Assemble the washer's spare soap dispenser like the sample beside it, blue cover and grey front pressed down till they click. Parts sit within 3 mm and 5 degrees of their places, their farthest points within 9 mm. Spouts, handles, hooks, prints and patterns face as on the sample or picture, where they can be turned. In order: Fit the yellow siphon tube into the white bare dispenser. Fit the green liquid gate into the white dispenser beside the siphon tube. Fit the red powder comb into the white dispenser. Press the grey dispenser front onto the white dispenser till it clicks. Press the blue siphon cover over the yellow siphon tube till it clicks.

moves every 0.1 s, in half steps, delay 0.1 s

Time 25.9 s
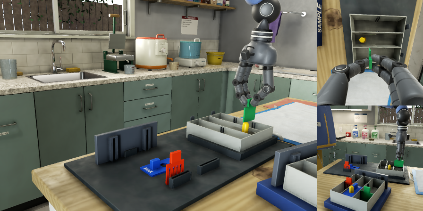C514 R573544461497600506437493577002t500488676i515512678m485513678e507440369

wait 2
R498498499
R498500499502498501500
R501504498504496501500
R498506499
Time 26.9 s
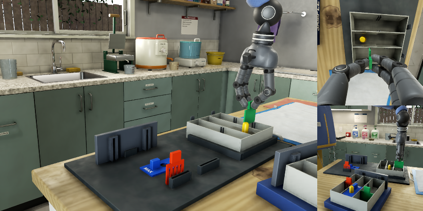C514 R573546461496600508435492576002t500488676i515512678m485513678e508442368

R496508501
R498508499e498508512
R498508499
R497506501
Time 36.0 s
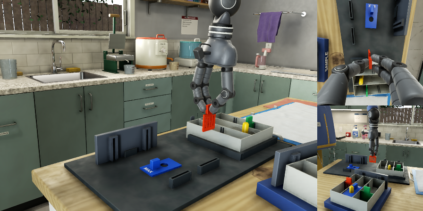C514 R537542433495600506438492578002t500487676i515511678m485513678e512430324

R533494556
R526500546
R520506538
R513510525
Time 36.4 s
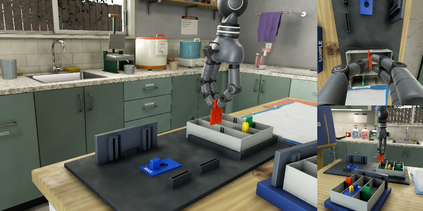C514 R544542445495600507439491579002t500487676i515511678m485513678e512431337

R506514514
R500508506
hold
R497496501501500498500
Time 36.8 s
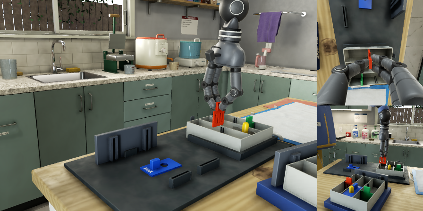C514 R545544448495600507439491579002t500487676i515511678m485513678e512433341

hold
R496498501
hold
hold
hold
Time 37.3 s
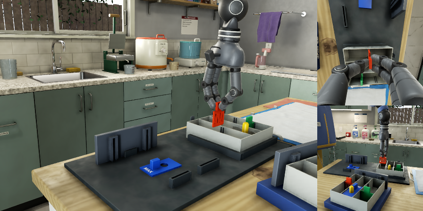C514 R545544448496600508439492579002t500487676i515511678m485513678e512433341

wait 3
R497498501
R497500501
R497504501
R497506501500498500500
R497506501
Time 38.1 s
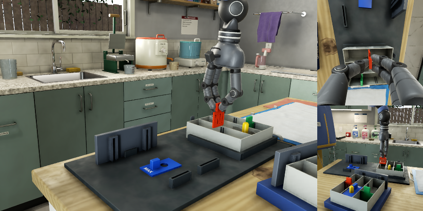C514 R545545448496600508439491579002t500487676i515511678m485513678e512434341

R497506501
R497508501
R496508501
R496508501
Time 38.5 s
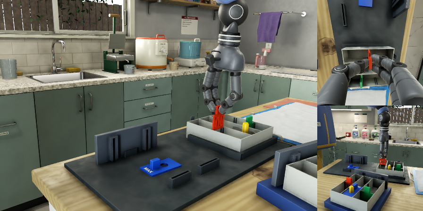C514 R545547448496600508438491578002t500487676i515511678m485513678e513435341

R497508501
R497508501
R497508501
R496510501
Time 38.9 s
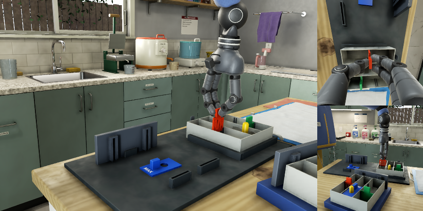C514 R545550448496600508438491578002t500487676i515511678m485513678e513436341

R496510499
R497508501
R497506501
R497508501
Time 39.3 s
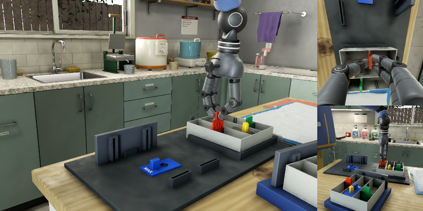C514 R545552448496600508438491578002t500487676i515511678m485513678e514438341

R496508501
R497508501m500484493
R497508501
R497508501
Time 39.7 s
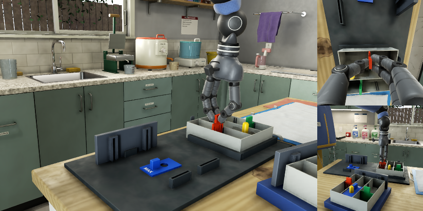C514 R545554448496600508438491578002t500487676i515511678m485513678e514439341

R496508501e501506504
R496508501
R497508501
R497508501
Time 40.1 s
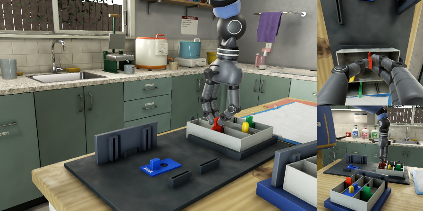C514 R545557448496600508438491578002t500487676i515511678m485513678e514440342

R498508499
R496506499t500510496i500492497m500492497
R496504501t500499500i500499500m500499500
Rt500499500i500501500m500501500
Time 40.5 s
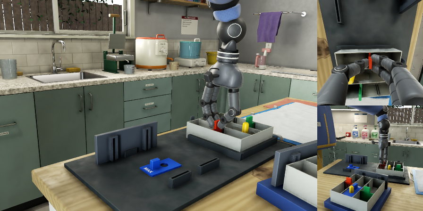C514 R545559447496600508438491578003t500487676i515511678m485513678e515441342

R497498501t500498500i500503500m500503500
Rt500497500i500504500m500504500
Rt500494500i500508500m500506500
Ri500506500
Rm500503500
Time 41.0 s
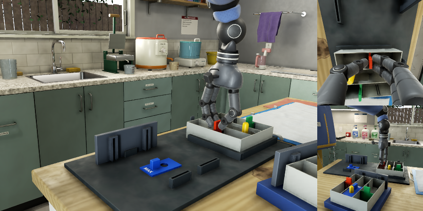C514 R545559447496600508438491578012t500482677i515516678m485517678e515442342

hold
hold
R496484501
R490464499
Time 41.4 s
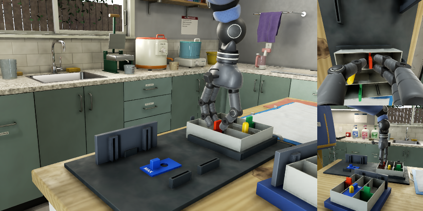C514 R545559448496600508438491578018t500479677i515520678m485520678e515442342

R475446494
R454442488t500498500i500501500m500501500
R431450480500498500500t500495500i500504500m500504500e493468468
R411466476t500496500e494474465
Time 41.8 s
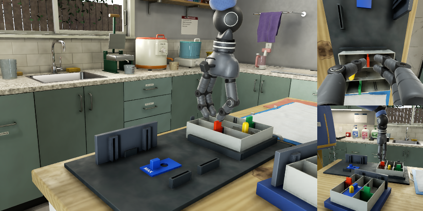C514 R541550446496600508438491578019t500479677i515520678m485520678e514437338

R402482471497496501500e497486461
R396492472497496501500e500496466
R396494472499496502500e500496466
R396494472499496502500e499496470
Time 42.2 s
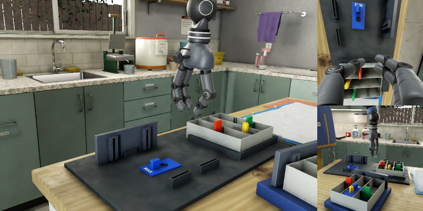C514 R521546440496600507436492577026t500475677i515523678m485524678e513432329

R400494473499496502500e499496477
R403496474497496501500
R411498476
R421500479499498502500
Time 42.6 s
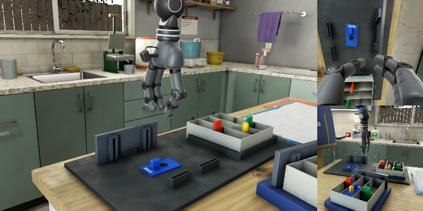C514 R501545433496600507434492575026t500475677i515524678m485524678e512430324

R431500480499498502500e499502489
R438504483e499500496
R448508486499498502500
R457512491499498502500
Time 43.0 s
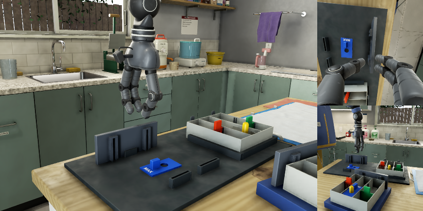C514 R486545429496600507433493574027t500475677i515524678m485524678e512429322

R471514493
R482514497
R492510500
hold
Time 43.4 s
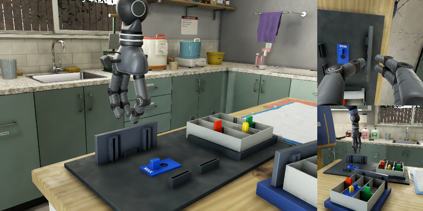C514 R480549427496600506433492574027t500475677i515524678m485524678e513431322

hold
hold
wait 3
R497512501
R497526501
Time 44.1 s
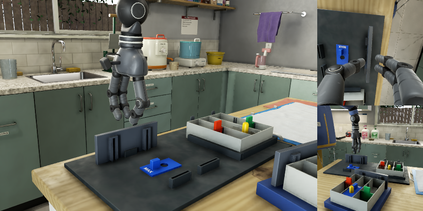C514 R480549427495600506433492574027t500475677i515524678m485524678e513432323

R497534501
R498532499t500505500i500495500m500496500
R496526499i500494500m500495500e503512503
R496518499t500505500i500494500m500495500e501506503
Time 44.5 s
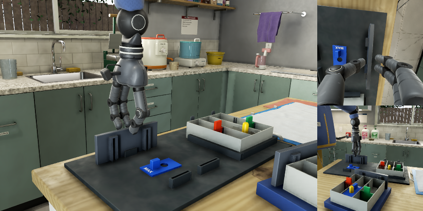C514 R480557427495600506433492574023t500477677i515522678m485522678e514436324

R496508501t500505500i500494500m500495500e502508501
Rt500505500i500494500m500495500e503510499
Rt500505500i500494500m500495500
Rt500502500i500494500m500495500
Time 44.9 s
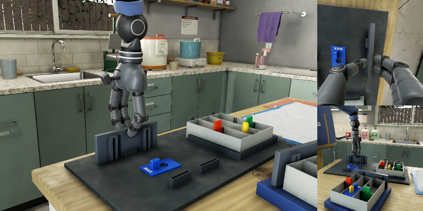C514 R480559427495600506433492574011t500483677i515515679m485516678e514437325

R497498501t500500499i500499499m500495500
Rt500506498i500495498m500497499
Rt500514494i500490495m500492496
Rt500521491i500485494m500487494
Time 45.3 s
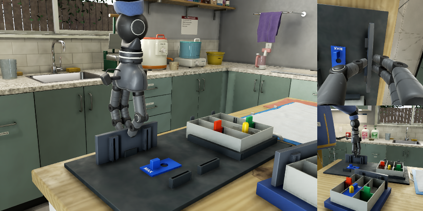C514 R480558427495600506433492574008t500483677i515514679m485514679e515437324

Rt500521490i500483493m500486493
hold
R497494501m500486494
R499476504
R506456508
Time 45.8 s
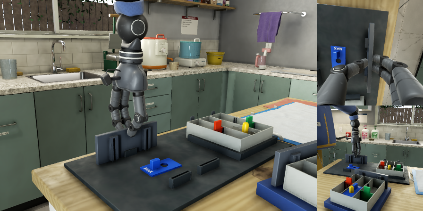C514 R480558427495600506433492574006t500485676i515513678m485514678e515437324

R519440521
R534436534
R551444552e487468527
R566456565
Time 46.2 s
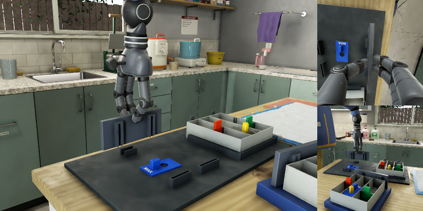C514 R484548430495600506433492574006t500485676i515513678m485514678e513431325

R574466571
R574476571
R574478571e494496561
R574478571501502498500e491494562
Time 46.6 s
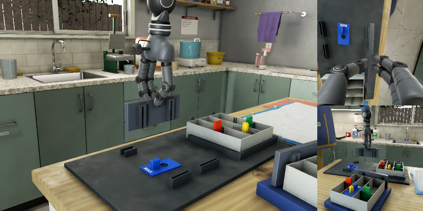C514 R499541444495600506433492574006t500485676i515513678m485514678e511428334

R574478571e489498568
R574478571e489502570
R572478571e487502574
R568480565e486504573
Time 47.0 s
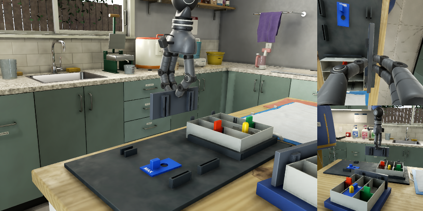C514 R515537459494600506433492574006t500485676i515513678m485514678e508427349

R561486559e484506571
R555490553
R548496547
R540506540
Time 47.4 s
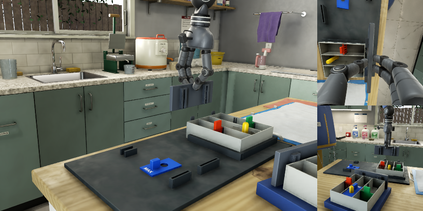C514 R529534472495600506433492574006t500485676i515513678m485514678e505427363

R528516530501502498500
R519524521
R509522511
R502518507
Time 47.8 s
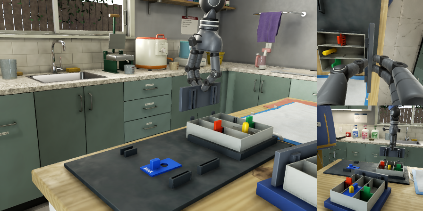C514 R536537479495600506434492575006t500485676i515513678m485514678e503431372

R497508503
hold
R496496501
hold
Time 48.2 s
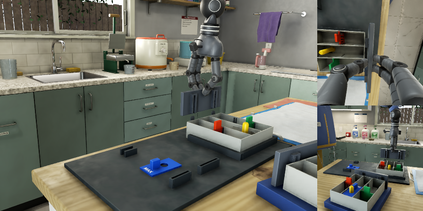C514 R537540480495600506434492575006t500485676i515513678m485514678e504433372

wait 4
R498498499
R498500499
R498502499501500503500
R496504499
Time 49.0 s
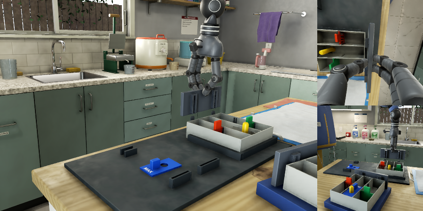C514 R537541480495600506434492575006t500485676i515513678m485514678e504433372

R498506499500500500500
R496508501
R495508503
R497508501
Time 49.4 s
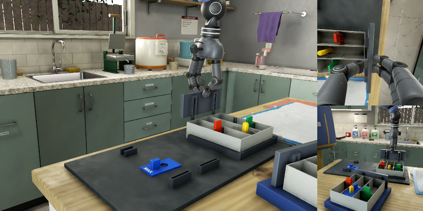C514 R537542479495600507434491575006t500485676i515513678m485514678e504435372

R497508501
R498508499
R497508501
R497508501
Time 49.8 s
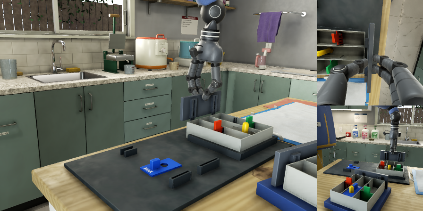C514 R537545479495600507434491575006t500485676i515513678m485514678e505436372

R496508501
R496508501
R497508501
R497508501
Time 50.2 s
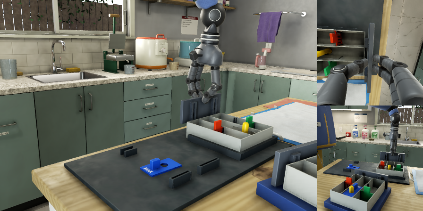C514 R537547479495600507434491575006t500485676i515513678m485514678e505438372

R498508499
R496508499e500506508
R496508501
R497506501
